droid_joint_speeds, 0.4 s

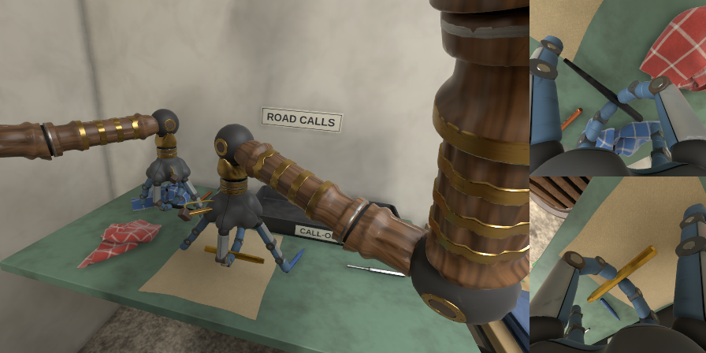R joints 45 32 -101 115 32 -106 66, 452 -7 65, 0 0 -100, 100 2 0, 11, tips 0 -15 162, 130 0 171, 0 15 162, -130 0 171. L joints 59 44 -89 95 44 -94 30, 642 287 50, 0 0 -100, -100 4 0, 9, tips 0 14 163, 117 0 177, 0 -15 162, -116 0 177. Torso joints 479. Base. Camera -42 -196 485, 90 22 -36, 26 -96 6

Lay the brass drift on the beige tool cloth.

[-0.38, -0.07, 0.19, -0.28, -0.07, 0.13, 0.09, 1.00, 0.000, 0.000, 0.000, 0.000, 0.000, 0.000, 0.000, 0.000, 0.000, 0.000, 0.000, 0.000, 0.00, 0.00, 0.00, 0.00, 0.00, 0.00, 0.00, 1.00, 0.000, 0.000, 0.000, 0.000, 0.000, 0.000, 0.000, 0.000, 0.000, 0.000, 0.000, 0.000, 0.001, 0.000, 0.000, 0.000]
